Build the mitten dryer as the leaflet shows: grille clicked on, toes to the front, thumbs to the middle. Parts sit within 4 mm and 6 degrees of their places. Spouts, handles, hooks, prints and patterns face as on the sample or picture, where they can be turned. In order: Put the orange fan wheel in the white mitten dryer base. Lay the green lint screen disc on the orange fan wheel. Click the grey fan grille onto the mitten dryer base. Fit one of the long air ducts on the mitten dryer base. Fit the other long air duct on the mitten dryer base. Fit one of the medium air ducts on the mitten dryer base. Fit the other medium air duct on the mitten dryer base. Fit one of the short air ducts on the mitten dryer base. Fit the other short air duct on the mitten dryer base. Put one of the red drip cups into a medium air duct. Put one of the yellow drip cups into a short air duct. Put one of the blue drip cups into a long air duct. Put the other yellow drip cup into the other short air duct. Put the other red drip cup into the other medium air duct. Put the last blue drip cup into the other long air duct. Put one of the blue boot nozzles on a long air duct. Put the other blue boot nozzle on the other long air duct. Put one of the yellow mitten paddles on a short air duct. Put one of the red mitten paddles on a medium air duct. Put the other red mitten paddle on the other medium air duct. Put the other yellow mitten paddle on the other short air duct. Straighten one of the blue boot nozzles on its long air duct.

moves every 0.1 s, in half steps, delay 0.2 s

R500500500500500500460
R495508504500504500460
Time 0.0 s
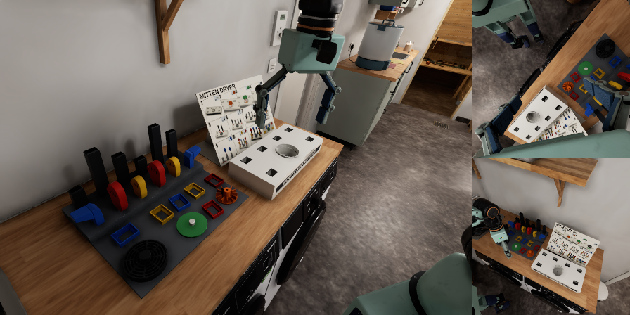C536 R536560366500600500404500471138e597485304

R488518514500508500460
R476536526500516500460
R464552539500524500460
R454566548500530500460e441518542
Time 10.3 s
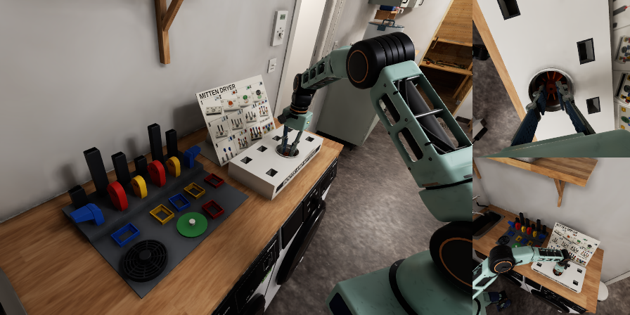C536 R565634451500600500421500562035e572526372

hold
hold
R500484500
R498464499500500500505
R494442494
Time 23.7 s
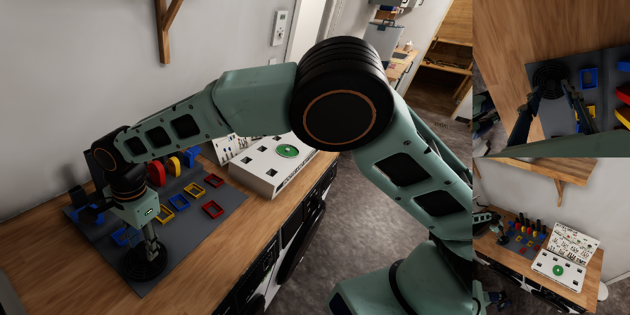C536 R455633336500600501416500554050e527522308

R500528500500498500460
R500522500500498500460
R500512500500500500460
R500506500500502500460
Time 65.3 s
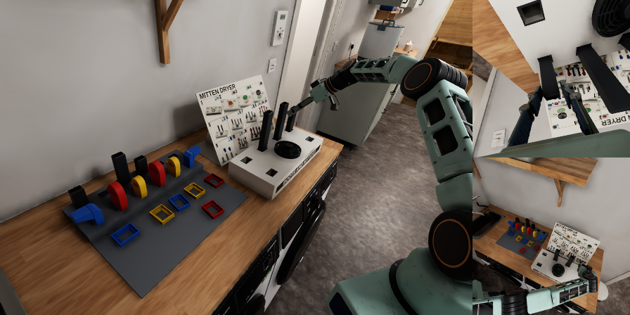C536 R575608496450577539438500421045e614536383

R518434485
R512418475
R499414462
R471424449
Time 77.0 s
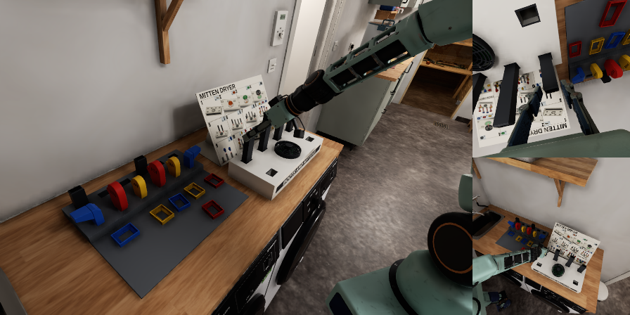C536 R525600428450577539438500421052e597492340

R419492452488500484500
R406508451485500482500
R403518452487500483500
R402518453491500488500
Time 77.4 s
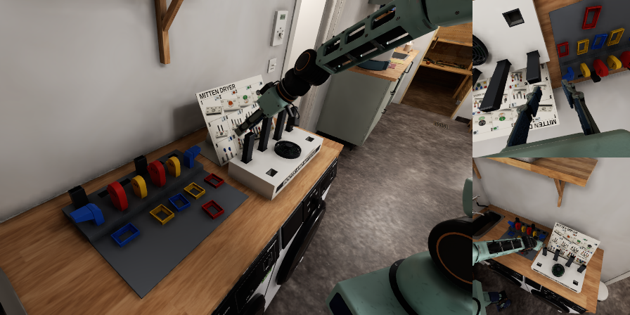C536 R512595418457584534438500421052e583491333

R402518451493500492500
R403518449495500493500
R402518451
R402516451498498499500
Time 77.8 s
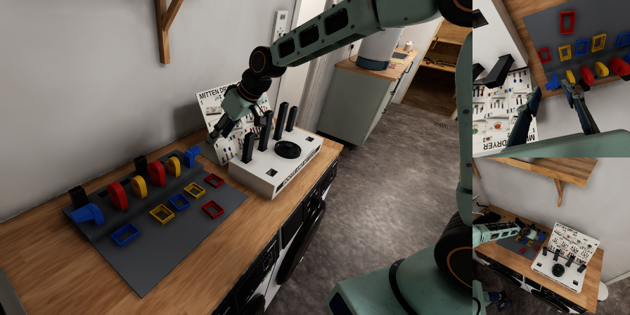C536 R491598408465590527438500421052e568496334

R403516452499498502500
R402516453502500504500
R403516452504500505500
R403516452503500506500
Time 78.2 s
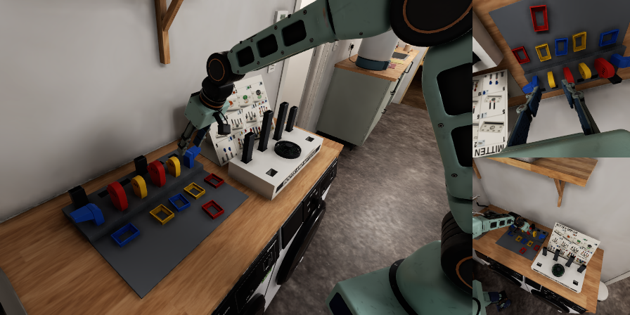C536 R467603397466590527439501421052e555502332

R404516454505498507500
R404516454507498508500
R403516452506500510500
R405516453506500510500
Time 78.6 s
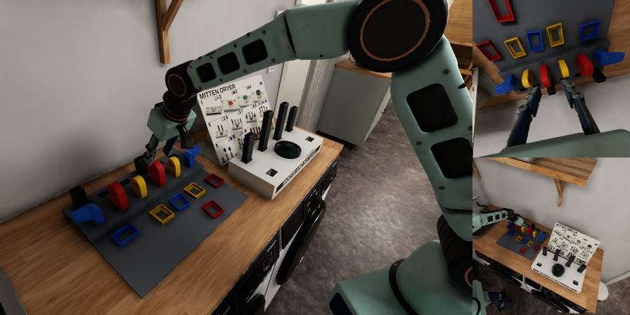C536 R448606389463588529439501421052e543510327

R402516453509498512500
R404516454512498516500
R402516453515500522500
R403518456518500524500
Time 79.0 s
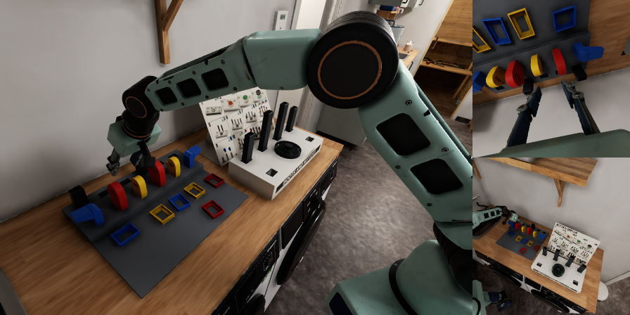C536 R427609379456583534440501420052e531520320

R414526465517498523500
R426536476514498520500
R452536491509500512500
R475532499
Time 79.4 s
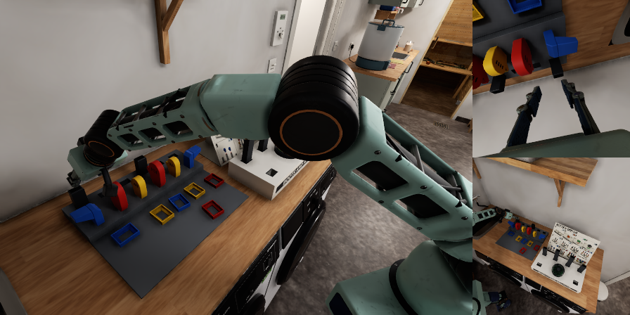C536 R407614370444571543440501420052e521533308

R492516507502500504500
hold
hold
R500500500
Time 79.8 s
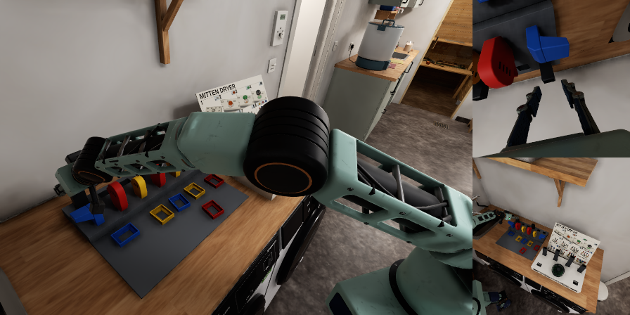C536 R402619370441567545440501420052e518539307

R499502502
R497514505
R493526508
R489536512
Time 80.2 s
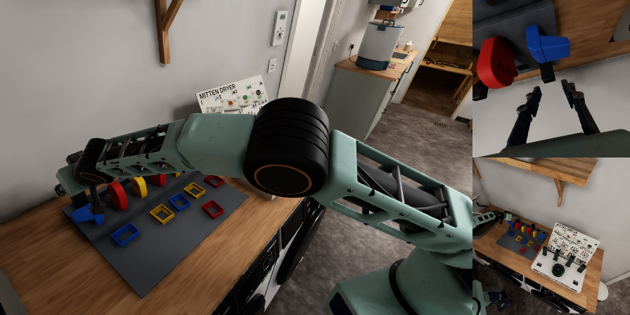C536 R402620370441567545440501420052e518540307

R486538513
R487538511501500498500
R489534507500500500460
R492524507500500500460
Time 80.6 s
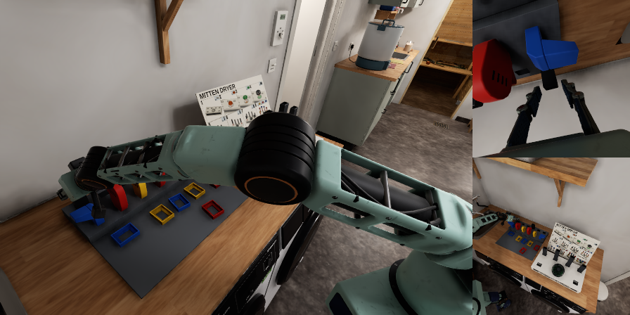C536 R399627372441567545440501420052e515548310

R495514504500500500460
R497504501500500500460
hold
hold
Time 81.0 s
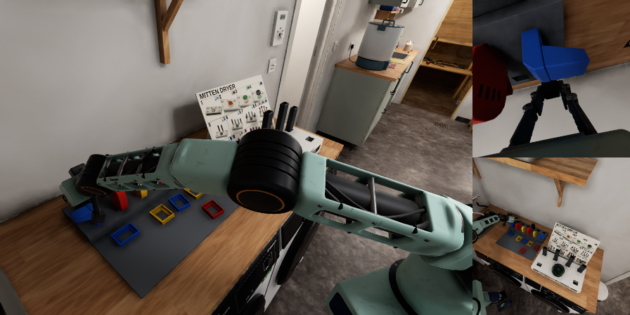C536 R397631374441567546440501420033e514552311

hold
hold
R500488500
R500472500
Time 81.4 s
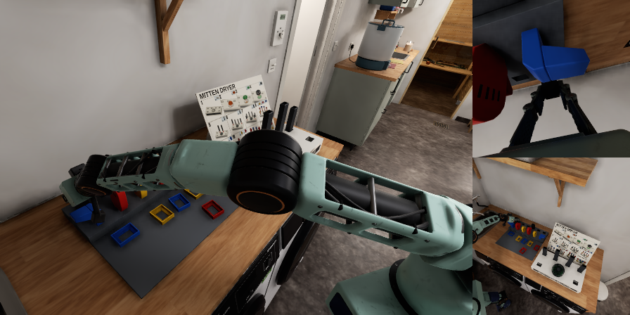C536 R397631374441567546440501420033e514552311

R500454500
R502444501498500499500
R506430501498500496500
R512414502496498495500
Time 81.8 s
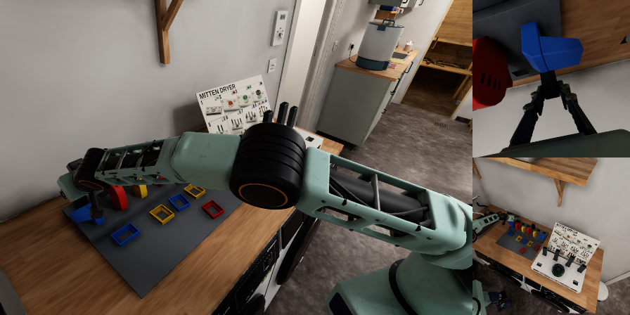C536 R398625373441567545440501420033e516547312

R529406502493496492500
R546406508491492488500
R569418512488490484500
R589438514489486482500
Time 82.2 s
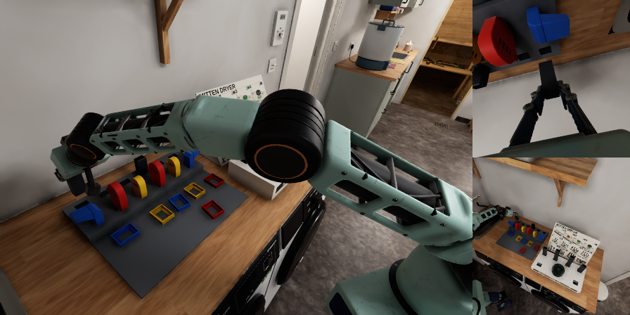C536 R402607374444571542441501419033e523532316

R600464514491484483500
R609484514490484485500
R611500515490484485500
R612508518493484484500
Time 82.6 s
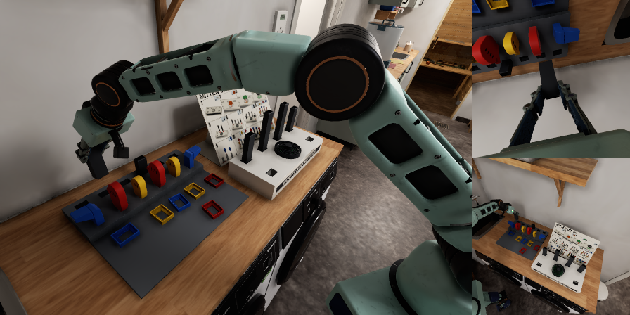C536 R422595377448580531450501413033e538513324

R612512518495486485500
R613512521495486488500
R613512523494486490500
R612512525496488491500
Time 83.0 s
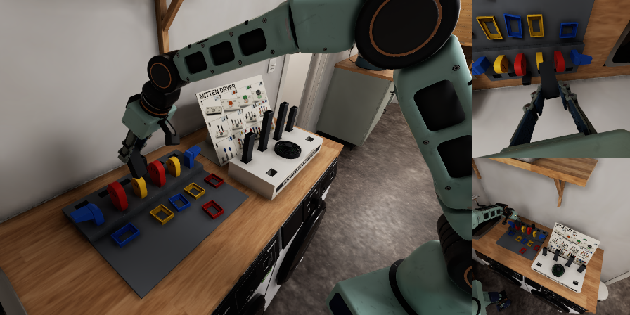C536 R446596380453586521460501408033e554502330

R611512527496490491500
R609512528496492491500
R608510532498494492500
R608510537497496494500
